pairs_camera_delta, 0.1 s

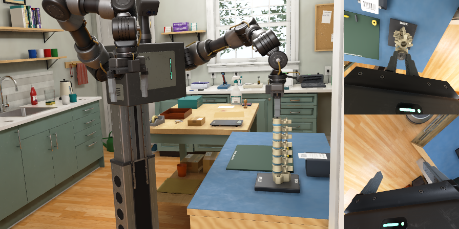R -135 -60 1186, 5 98 18, 74 -16 65, 110. L 416 -6 1468, 5 98 17, -31 18 -93, 21. Base. Camera 577, -5 -98 -18

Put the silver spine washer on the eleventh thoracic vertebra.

R: position x=+0 y=+0 z=+0 | L: position x=+0 y=+6 z=+2 grip=-21 | base forward=+0 left=+0 turn_left=+0.0
